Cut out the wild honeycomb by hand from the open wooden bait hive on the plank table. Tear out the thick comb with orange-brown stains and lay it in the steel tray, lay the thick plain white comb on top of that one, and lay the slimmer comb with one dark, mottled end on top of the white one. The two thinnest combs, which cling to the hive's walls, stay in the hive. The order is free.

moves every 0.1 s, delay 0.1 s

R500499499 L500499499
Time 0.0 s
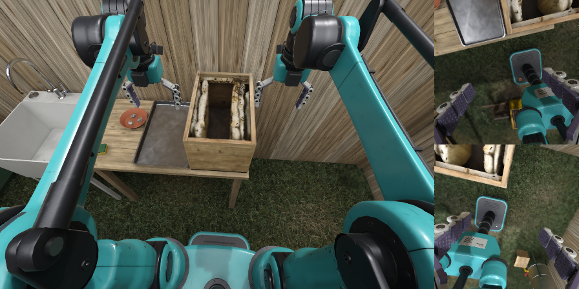C557 R551609356500600500600500493116e548548249 L456608355500600500600500493116e459547247

R504498498500501500500 L503499501501500500500
R511498498500503500500 L506501505502500499493
R524498496500506500500 L514503513504499499500
R538499495500509500500 L522506523506498498493
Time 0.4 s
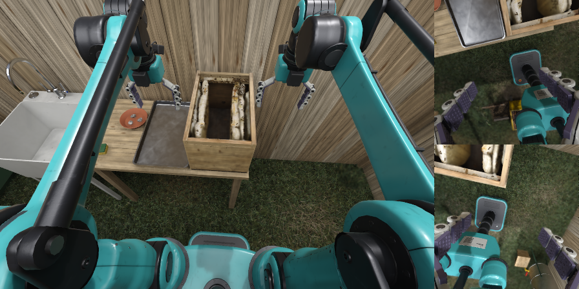C557 R554609356500600500599500490116e549548249 L458609357501600502600499493109e459547248

R551499492500513500500 L530509533509498497500
R561499490500515500500 L537512540511498496493
R566499486500517500500 L541513544512498496500
R568498482500517499500 L543513546513497496494
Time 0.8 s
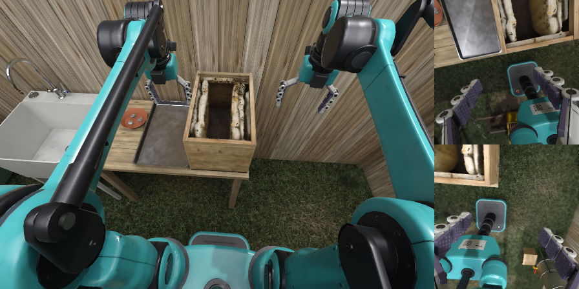C557 R573609353499600500596501473116e550548248 L469613370504599513600497495094e460547254

R565498479500517499500 L543513547513497496500
R559498478500516499500 L543513547514497495493
R547499480500513499500 L543513547514497495500
R534499485500509499500 L542514548514497495493
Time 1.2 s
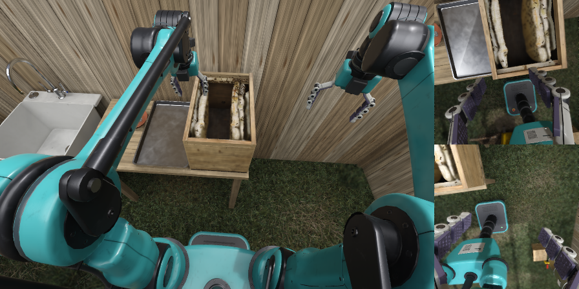C557 R593609346499600500590501456116e551548248 L484618387508596528600493498081e461549263

R520499490500505499500 L542514548513498495500
L541514548513498495493
R502498497499501499500 L542513548514498495500
L542513547514497495494
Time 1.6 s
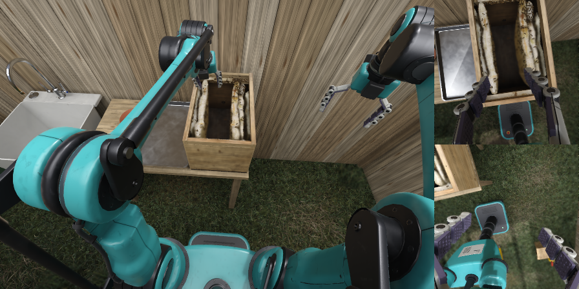C557 R599609344499600500588501452116e551548248 L498623403511590542599488500066e465551273

L542513547514497495500
L542513547513497495495
L539512545513498496500
L535511540512498496500
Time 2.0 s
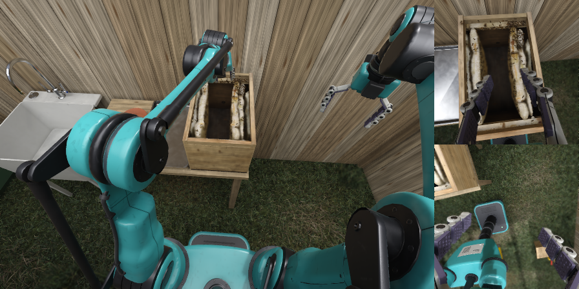C557 R599609344500600500587500451116e551548248 L513629420514582555598482501054e471556285

L528508531510498497500
L519505522507499498500
L511502512
L504500505502500499497
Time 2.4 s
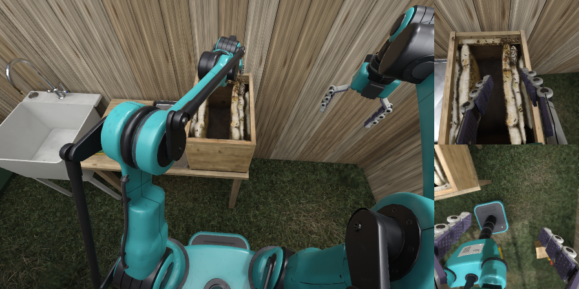C557 R598609344500600500587500451116e551548247 L521631429515577562598480501054e475560291

hold
hold
hold
L499498499
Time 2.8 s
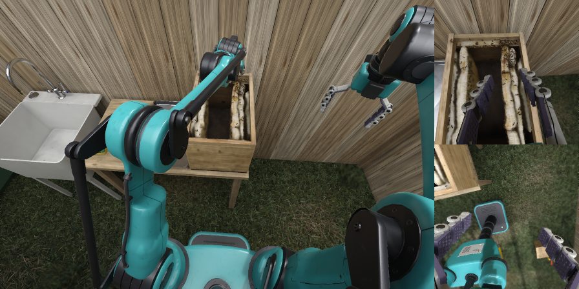C557 R599609344500600500587500451116e551548248 L522632429516576563598479501051e475561291

hold
hold
hold
hold
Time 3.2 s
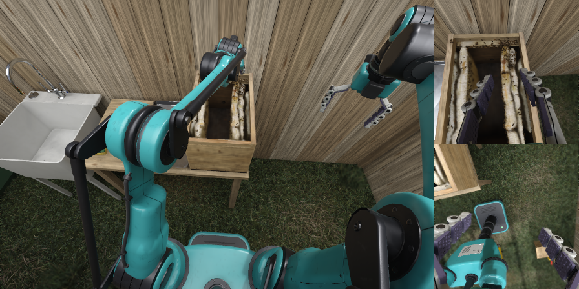C557 R599609344500600500587500451116e551548248 L522632430516576563598479501051e475561291

R498497498 L498497498
R497497498 L497497498
L497497498
R498497498
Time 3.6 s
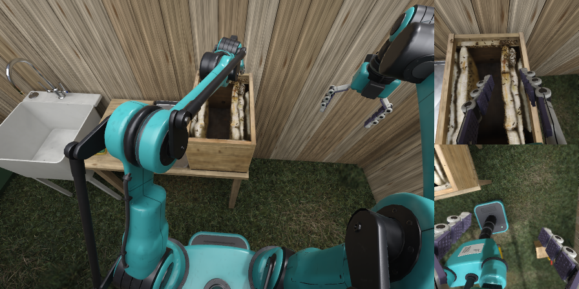C557 R598608344500600500587500451116e551548247 L521631429516576563598479501051e475560291

hold
hold
hold
R498499499
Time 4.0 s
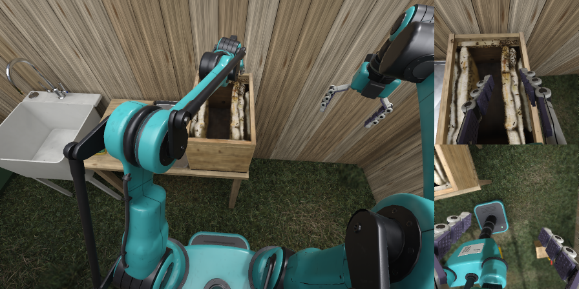C557 R598608344500600500587500451116e551548247 L521631429516576563598479501051e475560291

R498502499e501504502 L499502499e501505502
R498508499e501510501 L499508499e501511502
R499515498e501518501 L499515499e501519502
R499522499e501523501 L499521499e501524502
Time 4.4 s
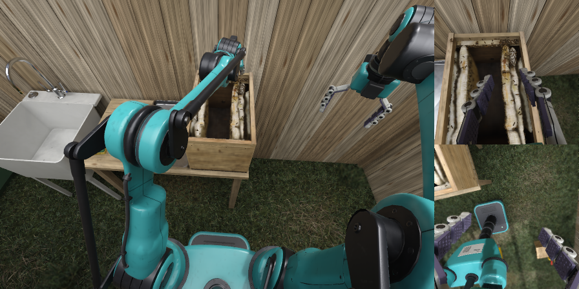C557 R598609344500600500587500451116e551548248 L522632429516576563598479501051e475561291

R499528499e501525501 L499527499e501527503
R499528499e501525501 L498528498e501527503
R499526498e501525501 L498527498e501527503
R499524498e500526501 L498524498e501527502
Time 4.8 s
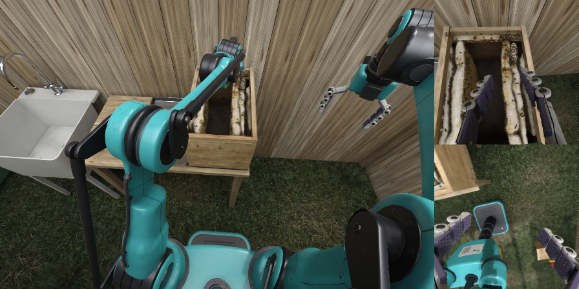C557 R598610344500600500587500451116e551548247 L521633429516576563598479501051e475561291

R498524498e501526501 L499524499e501528502
R498525499e501526502 L499524499e501528503
R498524499e501526502 L499524499e501527502
R499524499e501526502 L499524499e501527502
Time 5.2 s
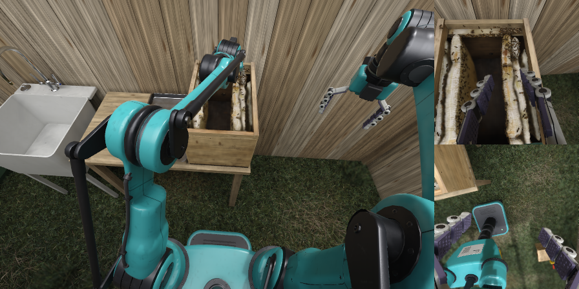C557 R598610344500600500587500451116e551548247 L521633429516576563598479501051e475561291

R499524499e501526502 L499524499e501527502
R499523499e501526502 L499523499e501527502
R499522499e501526502 L499522499e501527502
R499523499e501526501 L499523499e501527502
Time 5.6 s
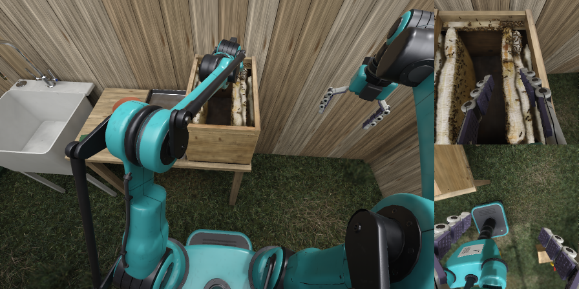C557 R598610344500600500587500451116e551548248 L521633429516576563598479501051e475561291

R499524498e500526501 L498524498e501527502
R499524498e500526501 L498524498e500527502
R498523498e500526501 L499523499e500527502
R498522499e501526501 L499522499e501527502
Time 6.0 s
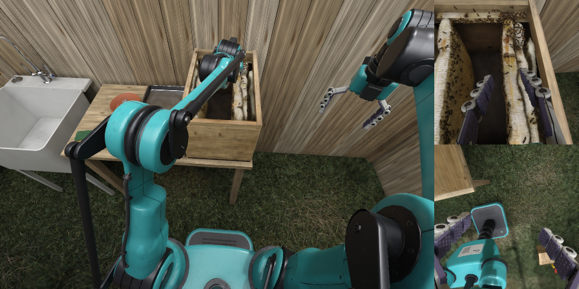C557 R598610344500600500587500451116e551548247 L521633429516576563598479501051e475561291

R499519499e501526502 L499519499e500527501
R499514499e501522502 L499514499e500522501
hold
hold
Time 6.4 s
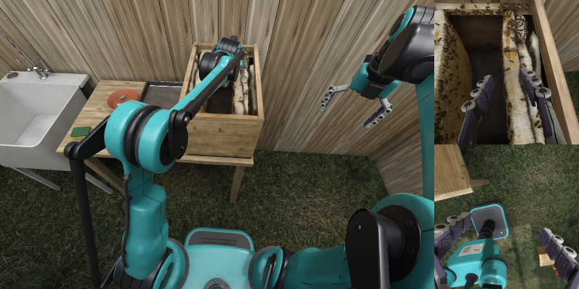C557 R598608344500600499587500451116e551548247 L521631429516576563598479501051e475560291

hold
hold
hold
hold
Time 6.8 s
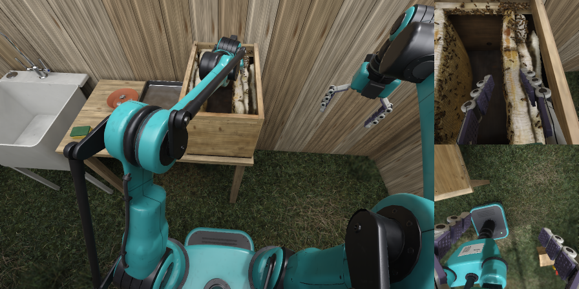C557 R598608344500600500587500451116e551548248 L521631429516576563598479501051e475560291

hold
L499506499
L500513500
L500517500
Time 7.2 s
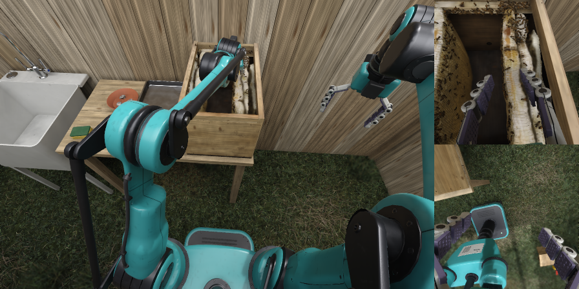C557 R598608344500600500587500451116e551548248 L522633430516576563598479501051e475561292

L500517500
L499514499
L498511499
L496507499
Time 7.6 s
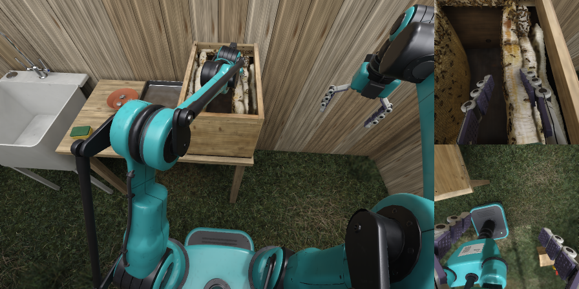C557 R598608344500600500587500451116e551548248 L522638430516576563598479501052e476562293

L492505500
L488505501
L486506501
L485512501500499503500
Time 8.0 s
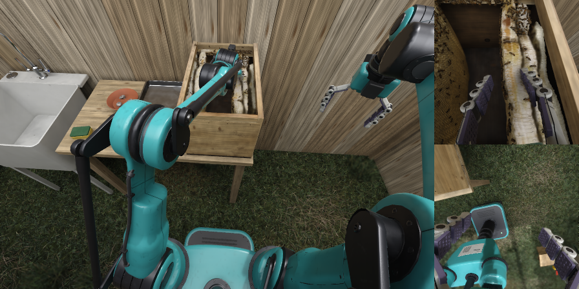C557 R598609344499600500587500451116e550548248 L520640430517576563598478500051e474562294

L487518502500499505500
R499498499 L494519501500500506500
L497518500500500506500
L498512499
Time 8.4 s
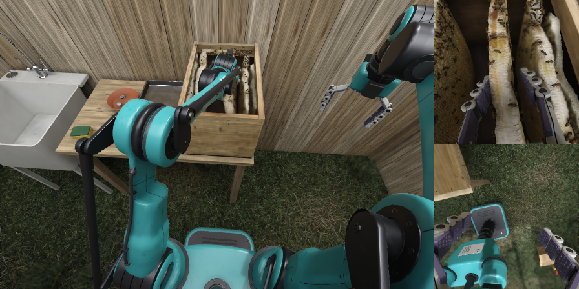C557 R598608344500600500587500451116e551548248 L517647431512576563599484501051e476563296

L499506499500500502500
L499501499500500501500
L499499499500500500472
L500499499500500500500
